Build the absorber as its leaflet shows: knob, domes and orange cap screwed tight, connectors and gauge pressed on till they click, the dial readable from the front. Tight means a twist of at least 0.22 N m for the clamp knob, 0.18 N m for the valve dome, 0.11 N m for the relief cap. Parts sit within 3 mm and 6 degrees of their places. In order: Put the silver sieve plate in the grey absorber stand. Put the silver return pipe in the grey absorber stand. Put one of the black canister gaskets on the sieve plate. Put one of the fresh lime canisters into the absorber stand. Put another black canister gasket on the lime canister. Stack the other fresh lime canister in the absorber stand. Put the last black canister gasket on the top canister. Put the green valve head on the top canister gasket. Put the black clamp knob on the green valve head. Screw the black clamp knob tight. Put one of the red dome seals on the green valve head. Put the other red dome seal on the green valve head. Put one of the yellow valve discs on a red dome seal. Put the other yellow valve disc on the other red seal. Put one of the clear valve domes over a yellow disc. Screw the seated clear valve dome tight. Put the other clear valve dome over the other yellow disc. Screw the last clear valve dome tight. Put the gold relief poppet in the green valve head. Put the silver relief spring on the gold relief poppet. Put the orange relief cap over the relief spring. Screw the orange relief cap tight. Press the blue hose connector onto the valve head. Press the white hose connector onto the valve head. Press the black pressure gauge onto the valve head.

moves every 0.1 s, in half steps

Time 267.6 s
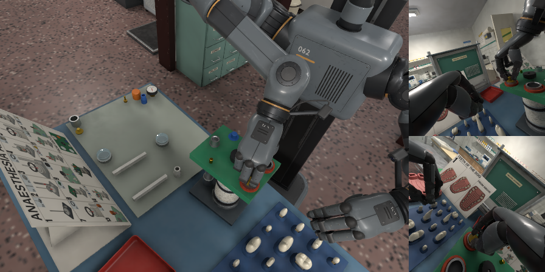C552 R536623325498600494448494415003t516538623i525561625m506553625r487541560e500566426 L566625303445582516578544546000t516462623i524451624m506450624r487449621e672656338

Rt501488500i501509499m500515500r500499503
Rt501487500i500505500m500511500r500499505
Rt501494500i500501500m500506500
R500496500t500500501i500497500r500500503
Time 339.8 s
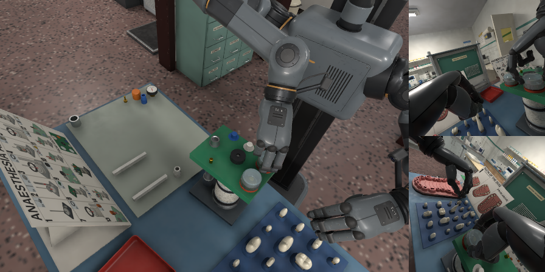C552 R547622337501600501468501405034t518522623i526572625m506572625r487541558e498565433 L566625303445582516577544546000t515462623i524451624m506450624r487449621e672656338

R497500499501602502500e548462429
R496500500501600502500 Li500497500
R496500500501602502500t500514498m500493498r500501499 Li500497500
R496500500501602502500t500509498i500497499m500496498e565480427 Li500497500
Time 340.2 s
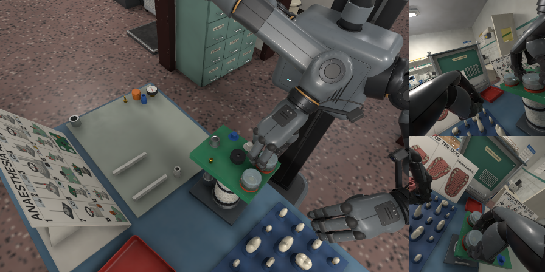C552 R547622337501600500411501454034t518521624i526571625m506571625r487542557e509559417 L567625303445582516577544546000t515462623i524451624m506450624r487449621e672655338

R496500500501602502500t500503500i500499500m500499500r500500501e572474437 Li500497500
R496500502501588502500t501500500i500502500m500501500r500499501e579462456 Li500497500
R496500502501548502500t501500500m500502501e556466482 Li500497500
Rt501500500i500503500m500503500 Li500497500
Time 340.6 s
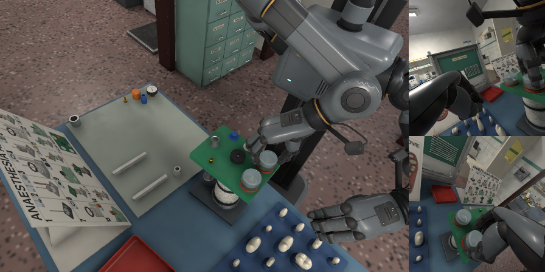C552 R546622337500600500401500511037t517518624i526572625m506571625r487542558e524552408 L566626303445582516578544546000t515462623i524451624m506450624r487449621e672656338

R497502504500502500500t500499500i500504500m500504500e508492503 Li500497500
R499502503500488500500t500495499i501507500m500508499r500500502 Li500497500
R500502500500450500500t499493499i501507500m500508499r500499505 Li500497500
R500500500499416498500m500505500r500499505 Li500497500
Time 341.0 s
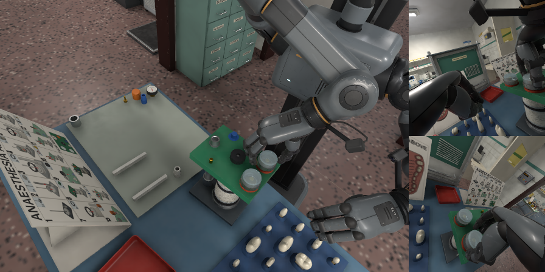C552 R546622337500600500400500504046t518515624i526577625m506578625r487541559e522551411 L566626303445582516578544546000t515462623i524451624m506450624r487449621e672656338

R502498504499402498500t499498500r500499506 Li500497500
R502498504499398498500r500500504 Li500497500
R501500502499398498500t500502501r500500503 Li500498500
R503500501499396498500r500500502
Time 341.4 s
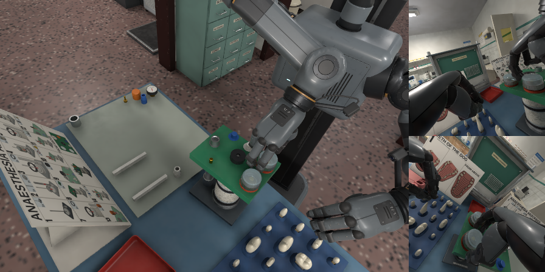C552 R546622337500600501429500429053t517511623i527581625m506581625r487540565e507556425 L566625303445582516578544546000t515462623i524451624m506450624r487449621e672656338

R503500501499398498500t500501500e446536572
R505502496499396498500m500505500 Li500497500
R502502495499400498500m500506500 Li500497500
R498500496499404498500 Li500497500
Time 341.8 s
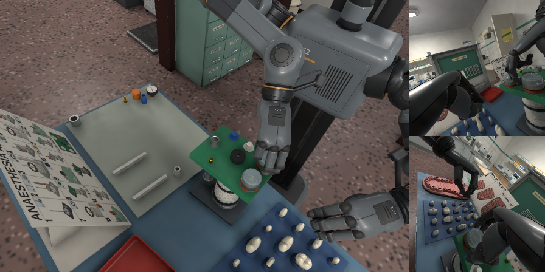C552 R547623337499600501497501400052t517513623i527581625m506581624r487540567e498564438 L566626303445582516578544546000t515462623i524451624m506450624r487449621e672655338

R497498499498406496500m500501500 Li500497500
R498498501498410496500m500499500e476558491 Li500497500
R500498500499408498500e473586466 Li500497500
R499500498500402500500 Li500497500
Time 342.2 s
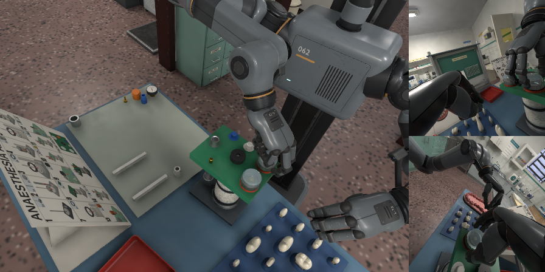C552 R546622338499600500562501422052t517513623i527581625m506582624r487540567e492576436 L566625304445582516577544546000t515462623i524451624m506450624r487449621e672656338

R498498496501400497500 Li500497500
R500498500501398497500t500502500i500498500m500499500 Li500497500
R503498501501396497500t500505500i500495500m500495500 Li500497500
R502500499502400499500e537524414 Li500497500
